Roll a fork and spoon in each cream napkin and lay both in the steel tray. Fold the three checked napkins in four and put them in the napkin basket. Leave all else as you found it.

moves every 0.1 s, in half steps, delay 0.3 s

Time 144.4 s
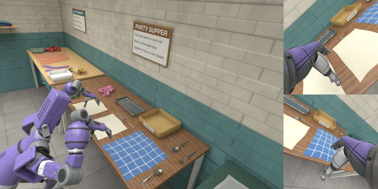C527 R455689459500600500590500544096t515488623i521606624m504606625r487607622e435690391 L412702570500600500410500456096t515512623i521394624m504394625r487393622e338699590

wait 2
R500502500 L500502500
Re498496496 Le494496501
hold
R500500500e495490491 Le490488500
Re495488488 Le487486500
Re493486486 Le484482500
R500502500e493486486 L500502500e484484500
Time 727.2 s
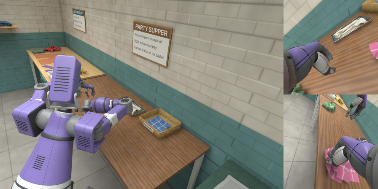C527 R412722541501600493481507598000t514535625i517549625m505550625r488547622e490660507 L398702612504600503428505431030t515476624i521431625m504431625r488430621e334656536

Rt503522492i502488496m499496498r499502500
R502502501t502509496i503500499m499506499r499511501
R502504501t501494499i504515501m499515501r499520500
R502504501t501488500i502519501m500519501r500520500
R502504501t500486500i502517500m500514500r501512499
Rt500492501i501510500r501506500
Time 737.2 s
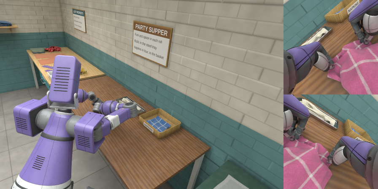C527 R456731550499600506586498551000t513536625i518549625m504548625r487547622e499663502 L439731581504600496407502463000t513463624i517450625m504452625r488453622e351669539

R501460498500496497500 L496462502500498500500
R503460497501494496500 L496460502503496497500
R506460499501492496500 L495458506504494495500
R507460501501492496500e508470494 L494460508503492497500
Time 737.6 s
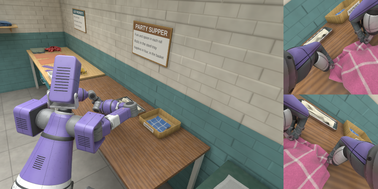C527 R456726550499600505586498552000t513536625i518549625m504548625r487547622e500660501 L438727581503600496407501463000t513463624i517450625m504452625r488453622e350667539

R508464499501494496500e509470492 L492464509503492497500
R508470499501494496500 L492470506503494497500
R507476501 L495476506503496497500
R504486501 L496486505501496498500
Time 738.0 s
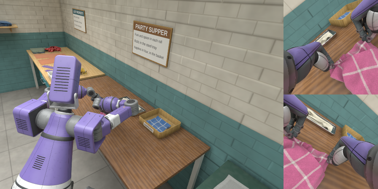C527 R457718550502600506583495556000t513536625i518549625m504548625r487547622e501655500 L437718583506600498409505458000t513463624i517450625m504452625r488453622e347663539

R502492501500498500500 L497492503
L499498502
hold
hold
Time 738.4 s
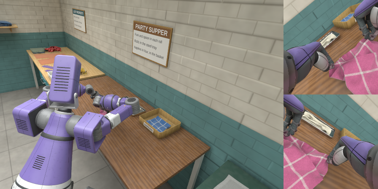C527 R458713550503600507581493558000t513536625i518549625m504548625r487547622e502652499 L436714584508600500411507455000t513463624i517450625m504452625r488453622e345661539

hold
hold
hold
hold
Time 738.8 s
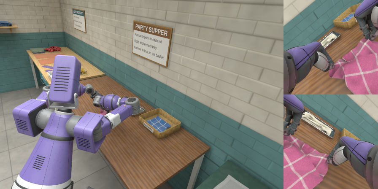C527 R458713550503600507581493558000t513536625i518549625m504548625r487547622e502652499 L436713584508600500411507455000t513463624i517450625m504452625r488453622e346661539

hold
R503488497501498498500 L494488501503496500500
R504476495501494496500 L487476500503492500500e484478497
R505462497502490494500 L480462502504486498500e474470494
R507456498502486494500 L476454504504482495500e468472492
R508448499504484495500 L472446506505480494500e465466489
R509444502502484494500 L471442507505478497500e466470488
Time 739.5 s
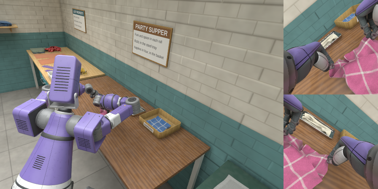C527 R459710549505600507579491561000t513536625i518549625m504548625r487547622e503650498 L435710584508600501413508452000t513463624i517450625m504452625r488453622e343657538

R511442506504484493500 L472440508505478497500e473468488
R512444507504482493500 L473444511505478497500
R512444510504482495500 L472442516507482495500
R511448514504482495500 L473448517505484497500
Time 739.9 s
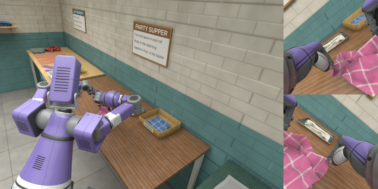C527 R461699550509599510571487569000t513536625i518549625m504548625r487547622e506644494 L429699586511599507421512440000t514463624i517450625m505452625r488453622e336651536

R514442524504482495500 L472442521507484498500
R516444528504482495500 L472444521506484499500
R516444534504482495500e511476478 L471444523504484498500
R516446537504482495500 L471446523504486498500e490472490
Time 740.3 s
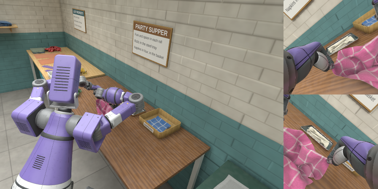C527 R463687552511598515561482577000t513536625i518549625m504548625r487547622e509639489 L423687589512598512430518430000t514463624i517450625m505452625r488453622e332646534

R516444541504482495500 L473446524507486498500
R516446541505482497500 L475446524507484498500
R517450542505480497500 L477450522504484498500
R517450542505480497500 L479450522505484497500
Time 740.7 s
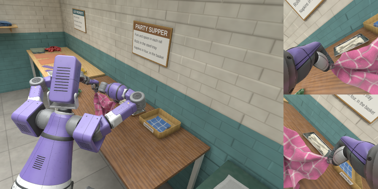C527 R467675560512598518550478584000t513536625i518548625m504548625r487547622e511634486 L417675594512598517439521424000t514463624i517450625m505452624r488453622e330641532

R517452542505484497500 L482452522506486499500
R516454541505486497500 L485452521506488499500
R516454541504486498500 L489454520506488499500
R517456542504486498500e494490501 L491456521504488498500
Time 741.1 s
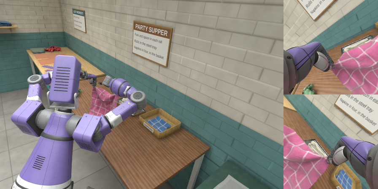C527 R471665569512597523537474589000t513536625i518548625m504548625r487547622e511633484 L412665599512597523448526418000t514463624i517450625m505452624r488453622e330638531

R516456544506486499500e492490504 L492456522504488498500
R516456547507486498500e488490508 L494456523506488499500
R515460548505486497500 L497458523506488499500
R516460550504486498500 L499460523506488499500
